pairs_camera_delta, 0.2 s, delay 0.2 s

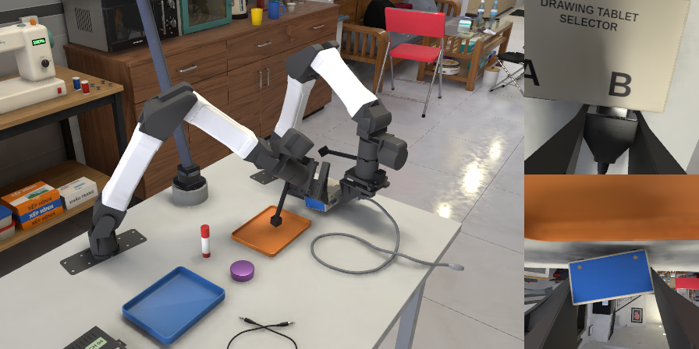R 141 67 1337, 61 26 75, -74 -13 66, 70. L 240 59 1366, -1 86 51, 70 -35 62, 39. Camera 738, 1 -88 -48

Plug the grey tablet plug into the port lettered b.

R: position x=+0 y=+0 z=+0 rotation rx=-0.1 ry=-0.1 rz=-0.1 grip=-10 | L: position x=-1 y=-1 z=+1 rotation rx=+0.7 ry=+0.0 rz=+0.4 grip=-10
